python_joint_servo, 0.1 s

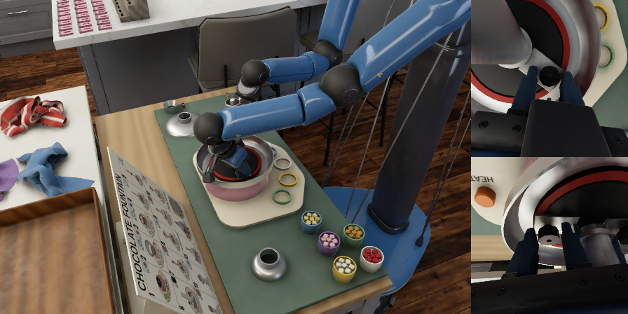R joints -18 8 98 0 -78 1, 559 -58 118, 44 14 -89, -30 95 0, 33. L joints -10 43 41 17 -106 -140, 568 63 116, -41 -21 -89, -47 88 0, 33. Torso joints 687. Base. Camera 845 813 835, -25 -72 -64, -93 36 -3
right.servo_j([-0.321, 0.131, 1.711, -0.006, -1.360, 0.014])
right.gripper.move(0.033)
left.servo_j([-0.180, 0.755, 0.719, 0.301, -1.852, -2.447])
left.gripper.move(0.033)
torso.move(0.687)
base.move(0.000, 0.000, 0.000)

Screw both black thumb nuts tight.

right.servo_j([-0.294, 0.136, 1.703, 0.056, -1.361, -0.116])
left.servo_j([-0.166, 0.716, 0.792, 0.337, -1.856, -2.347])
